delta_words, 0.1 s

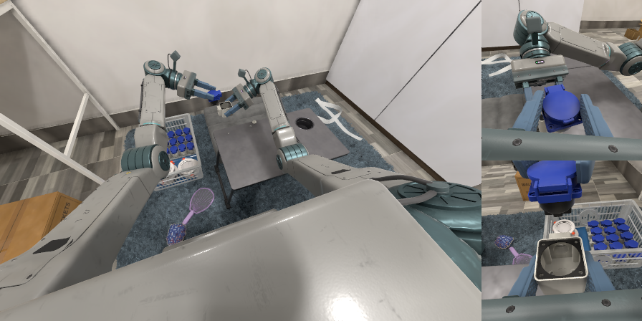R -71 475 601, -81 50 -30, -35 0 94, 51. L -118 380 586, 94 35 -4, -4 0 -100, 46. Camera 889, 0 83 56, 100 0 0

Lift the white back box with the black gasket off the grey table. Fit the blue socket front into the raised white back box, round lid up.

R left 47 up 7 near 14 tipaway 0 close 10 L left 5 down 8 tipaway 0 close 10
